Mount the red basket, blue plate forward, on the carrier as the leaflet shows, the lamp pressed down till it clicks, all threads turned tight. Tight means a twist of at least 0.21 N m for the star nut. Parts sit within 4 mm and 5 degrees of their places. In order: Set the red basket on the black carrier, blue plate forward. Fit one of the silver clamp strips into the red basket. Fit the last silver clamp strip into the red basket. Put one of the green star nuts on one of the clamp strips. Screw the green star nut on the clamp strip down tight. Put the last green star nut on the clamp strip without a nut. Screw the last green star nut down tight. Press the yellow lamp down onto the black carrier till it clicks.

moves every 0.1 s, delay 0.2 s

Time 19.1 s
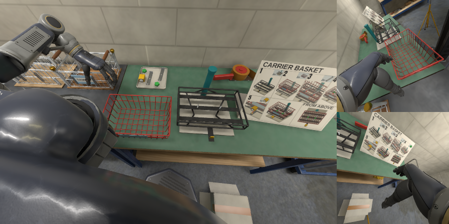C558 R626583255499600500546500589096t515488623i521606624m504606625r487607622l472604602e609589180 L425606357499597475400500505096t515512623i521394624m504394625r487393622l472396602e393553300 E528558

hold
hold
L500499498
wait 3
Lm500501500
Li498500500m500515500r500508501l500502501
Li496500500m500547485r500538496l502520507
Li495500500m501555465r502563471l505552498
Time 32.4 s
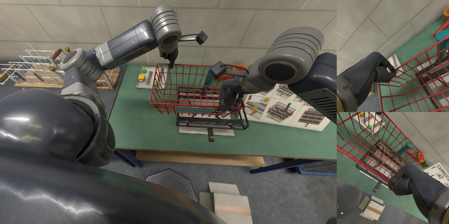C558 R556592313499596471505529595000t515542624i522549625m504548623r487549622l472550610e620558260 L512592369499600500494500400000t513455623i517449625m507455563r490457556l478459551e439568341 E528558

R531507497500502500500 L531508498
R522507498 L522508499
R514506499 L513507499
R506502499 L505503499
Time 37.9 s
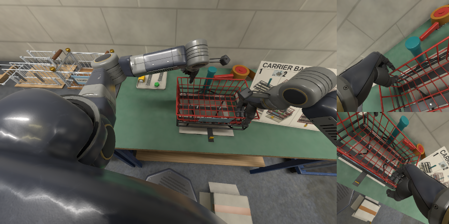C558 R574608313501596472505528596030t515524624i521570625m504569625r487570622l473572609e625571247 L530609369501600501495502400008t515470624i516436626m507456574r490460566l478461560e451575343 E528558

R502485503501499501500 L495485504
R510484502502494501500 L488489513500501500500
R521483500504488500500 L480496525e480497497
R531483497506483500500 L473505533500501500500e473502494
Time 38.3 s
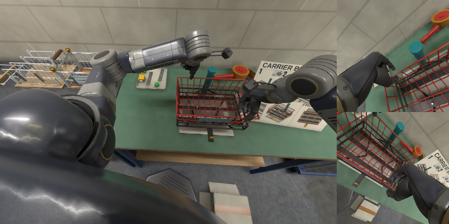C558 R575602315500596473503527596030t515524624i521570625m504569625r487570622l473572609e625568247 L529603370501600501495501400008t515470624i516436626m507456574r490460566l478461560e449572343 E528558

R540484495507478501500 L468514535500501500500e472509491
R545485495507476502500 L466521535500501500500e472512489
R547486495507475503500 L465524534500501500500e474512488
R546486494507475503500 L465526533500501500500e478512488
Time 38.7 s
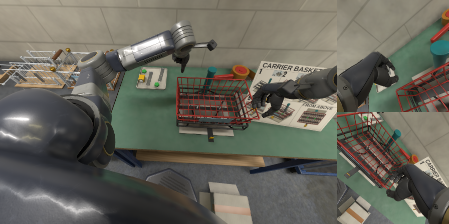C558 R591595315505598483475518595030t515524624i521570625m504569625r487570622l473572609e628571234 L516607385501600501493501400008t515470624i516436626m507456574r490460566l478461560e437575339 E528558

R546486494507475504500 L466526533500501500500e483512489
R541488495506477504500 L466526532500501500500e487512490
R535490496504480503500 L465526532501501500500e489510491
R526492497503485502500 L465526532501501500500e493509493
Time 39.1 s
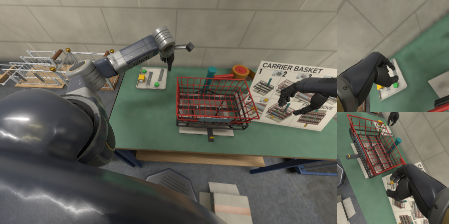C558 R612589313503600495441506581030t515524624i521570625m504569625r487570622l473572609e628573230 L501618401501600500491500400008t515470624i516436626m507456574r490460566l478461560e429580334 E528558

R516494498502490501500 L466526532500501500500e497508495
R508497498501495500500 L466527531500501500500e501507498
L466527531e504506499
R500499499500500500500 L469526528501501500500
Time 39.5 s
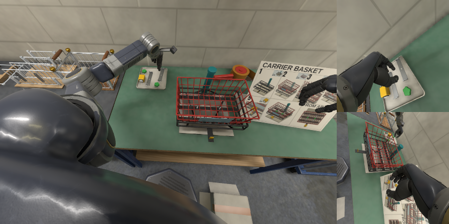C558 R622586313500600500426500567030t515524624i521570625m504569625r487570622l473572609e628571232 L486630415500600500489500401008t515470624i516436626m507456574r490460566l478461560e427583332 E528558

L475524523
L483521516
R500500498 L492516508
R500500498 L497509502
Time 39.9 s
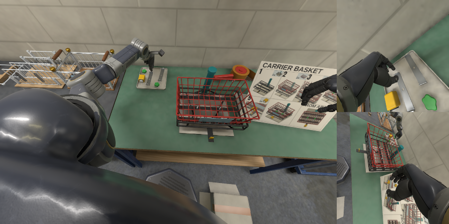C558 R622586313500600500426500567030t515524624i521570625m504569625r487570622l473572609e629571232 L473642427500600500488500401008t515470624i516436626m507456574r490460566l478461560e431586332 E528558

hold
L500499499
hold
hold
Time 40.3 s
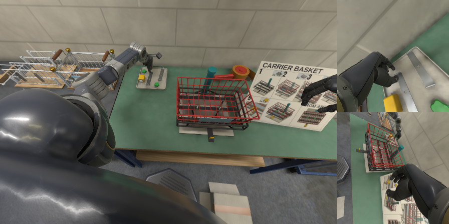C558 R622586313500600500426500567030t515524624i521570625m504569625r487570622l473572609e628571232 L471646429500600500488500401008t515470624i516436626m507456574r490460566l478461560e432587332 E528558

hold
L500504498500501500500t500495500i500506500
L500508498
L500509498t500495500i500507500
L500508498t500495500i501507500
Lt500495500i501507499
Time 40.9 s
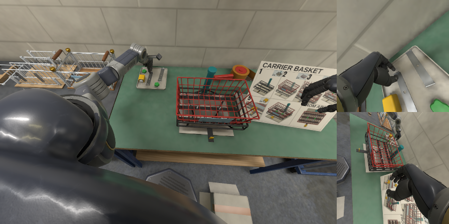C558 R622586313500600500426500567030t515524624i521570625m504569625r487570622l473572609e628571232 L471648429500600500487500401002t515466624i516441626m507456574r490460566l478461560e432589332 E528558

Lt500495500i501506499
Lt500495500
Lt501494498i502508498
Lt502483493i504520492m500500498r500500498l500500498
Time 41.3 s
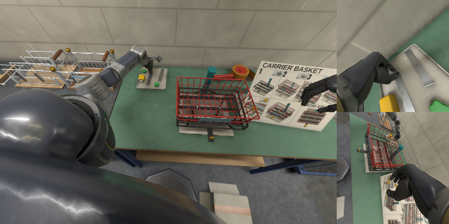C558 R622586313500600500426500567030t515524624i521570625m504569625r487570622l473572609e628571232 L472650428500600500487500401000t515462625i516446626m507456574r490460566l478461560e433589332 E528558

Lt504473486i506530484m500500497r500500497l501500497
Lt504470485i507531483m500500497
Lt504469484m500500497r500500497l501499497
L501492499t503470485m500500497r500500497
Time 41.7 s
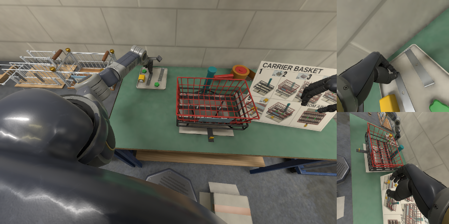C558 R622586313500600500426500567030t515524624i521570625m504569625r487570622l473572609e628571232 L472650428500600500487500401000t515461624i517449625m507456571r490460564l479461557e433589332 E528558

L503484499t504470485m500500497l500500498
L509474499m500500497r500500497l500500498e500486507
L515466498499501500500
L520459494t506469485i506530484m500500497r500499497l500499498
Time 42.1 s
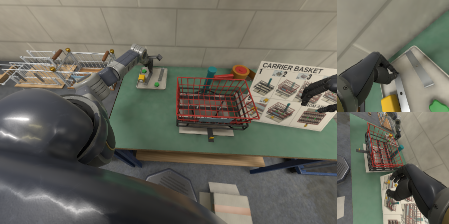C558 R622586313500600500426500567030t515524624i521570625m504569625r487570622l473572609e628571232 L473646428500600500488500401000t514460624i517449625m507456568r490460561l479460555e432586333 E528558

L524457490
L525457485m500500497r500499498l500499498
L526459480e499482505
L524461475500500500500e497482504
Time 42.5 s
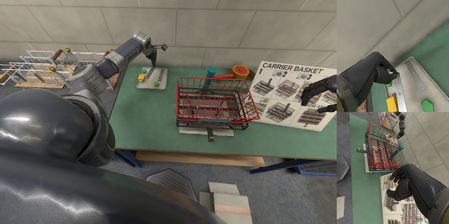C558 R622586313500600500426500567030t515524624i521570625m504569625r487570622l473572609e628571232 L482628426500600500487500401000t514460624i517449625m507456565r490459558l478459553e432579335 E528558

L524463472i506529484m500499499r500499499e500485504
L524465470500499500500e502486504
L526466468e503486504
L527469468500499500500e508487506
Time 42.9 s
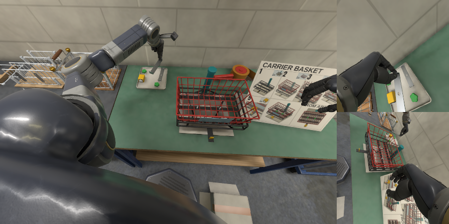C558 R622586313500600500426500567030t515524624i521570625m504569625r487570622l473572609e628571232 L493611415500600500487500401000t514461624i517450625m507455563r490458557l478459551e430572337 E528558

L529471468e511486507
L531474467500499500500e515486508
L532477466500499500500e520488509
L534483465501499500500e523489509
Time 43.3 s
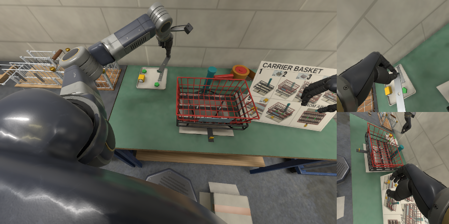C558 R622586313500600500426500567030t515524624i521570625m504569625r487570622l473572609e628571232 L506598401500600501488501401000t513461624i517450625m507455563r490458556l478459551e434566340 E528558

L536489464501498500500e527490509
L537495464501498500500t508469485i506528485r499499499e529495508
L537501464501498499500e534498507
L536506465502497499500e535501505
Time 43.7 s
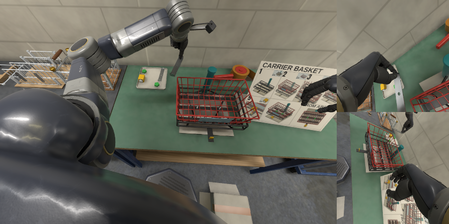C558 R622586313500600500426500567030t515524624i521570625m504569625r487570622l473572609e628571232 L522592386500600503491503400000t513461624i517450625m507455563r490458556l478459551e445562343 E528558

L536509465502498500500e537500504
L535512465501498500500
L535514466501498500500
L536517468501498500500
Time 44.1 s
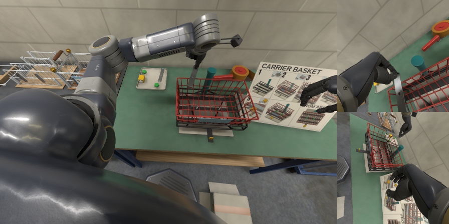C558 R622586313500600500426500567030t515524624i521570625m504569625r487570622l473572609e628571232 L538595370501600506495506400000t514461624i517450625m507455563r489457556l478459551e461563345 E528558

L536521471501498500500e541507494
L535525477502498499500e540508491
L534528483502498499500e536512489
L528529488e529513489
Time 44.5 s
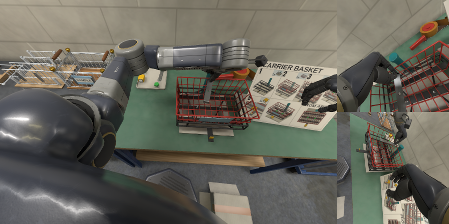C558 R622586313500600500426500567030t515524624i521570625m504569625r487570622l473572609e628570232 L555603357501600509498509400000t514461624i517450625m507455563r489457556l478459551e480566343 E528558

L520527494500499500500e522512490
L511521498e513510493
L503514499t508468484e504507497
L499506499
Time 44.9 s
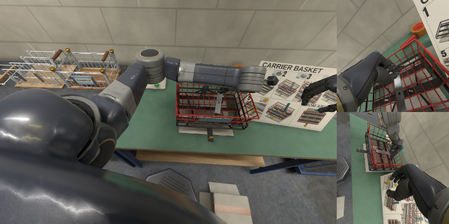C558 R622586313500600500426500567030t515524624i521570625m504569625r487570622l473572609e628571232 L566617353500600510500510400000t514461624i517450625m507455563r489457556l478459551e489571339 E528558

hold
hold
hold
hold
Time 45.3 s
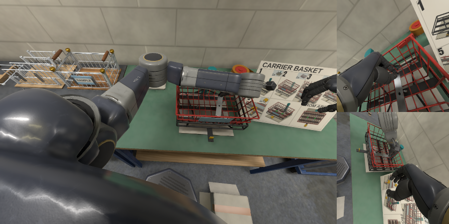C558 R622586313500600500426500567030t515524624i521570625m504569625r487570622l473572609e628571232 L567619353501599510500510401000t514461624i517450625m507455563r489457556l478459551e490572338 E528558

hold
L498499500
hold
L498499500
hold
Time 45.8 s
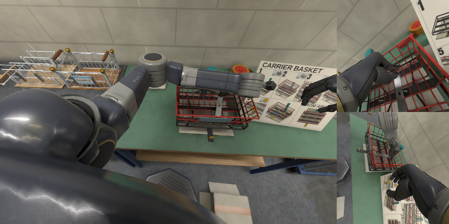C558 R622586313500600500426500567030t515524624i521570625m504569625r487570622l473572609e628571232 L567619353501599510500510401000t514461624i517450625m507455563r489457556l478459551e489572338 E528558

hold
L498499500501499499500
L498500500501497499500
L498501500500496499500
L499500501499495499500
L499501501499493499500
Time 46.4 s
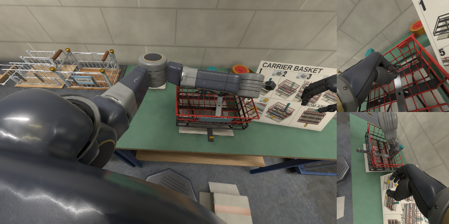C558 R622586313500600500426500567030t515524624i521570625m504569625r487570622l473572609e628571232 L567619353501599511503511401000t514461624i517450625m507455563r489457556l478459551e490573338 E528558

L499501501500493498500t509468484i506527486
L499501501500494498500
L499501500500494499500
L499500500500496499500
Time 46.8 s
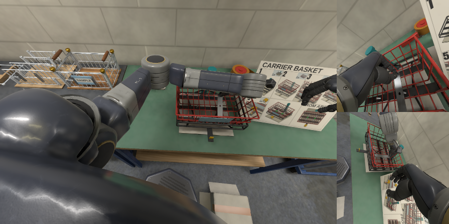C558 R622586313500600500426500567030t515524624i521570625m504569625r487570622l473572609e628571232 L567620354503599510513510401000t515461624i517450625m507455563r489457556l478459551e492574337 E528558

L499500500500498499500
hold
hold
L498501499
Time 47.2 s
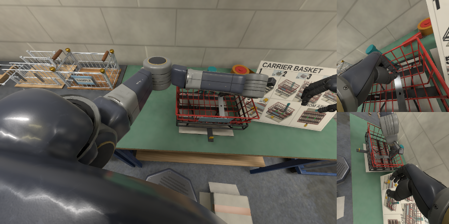C558 R622586313500600500426500567030t515524624i521570625m504569625r487570622l473572609e628571232 L567621355503599511518510402000t515461624i517450625m507455563r489457556l478459551e493574336 E528558

L498503499
L498504500
L498503500
L499502500
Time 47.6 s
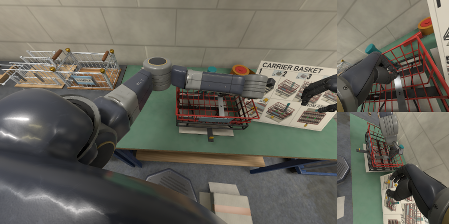C558 R622586313500600500426500567030t515524624i521570625m504569625r487570622l473572609e628571232 L567622354503599511518510402000t515461624i517450625m507455563r489457556l478459551e493575336 E528558

L499502500
L499509501
L498515502t509467483e501506498
L498511501e500503499
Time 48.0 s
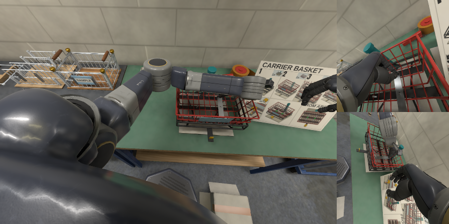C558 R622586313500600500426500567030t515524624i521570625m504569625r487570622l473572609e628571232 L567624355503599511518510402000t515461624i517450625m507455563r489457556l478459551e493576336 E528558

Le501499500
hold
hold
L499500498505500499500t507476489i504522490
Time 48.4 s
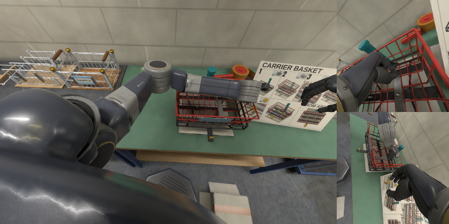C558 R622586313500600500426500567030t515524624i521570625m504569625r487570622l473572609e628571232 L567628355503599510518510402000t515460624i517449626m507455563r489457556l478459551e493577336 E528558

L499500497511500499500t502491497i501508497
L499500497513500499500t500501500i500499500
L499500498512500499500t500503500i500499500
L498497498508500500500t501504500i500498500
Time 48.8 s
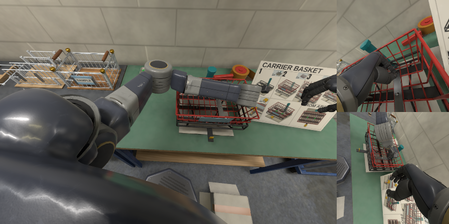C558 R622586313500600500426500567030t515524624i521570625m504569625r487570622l473572609e628571232 L567628355504598520518519404000t514460624i516447626m507455563r489457556l478459551e494578335 E528558

L498493497t501505500i500497499
L496488496t501509500i499490499m500501505r500502504l500501502
L492483496t500506500i499491499m500501504r500501504l501502505
L483476497499501500500t500503500i499494500m500501508r500502507l500501504e488488509
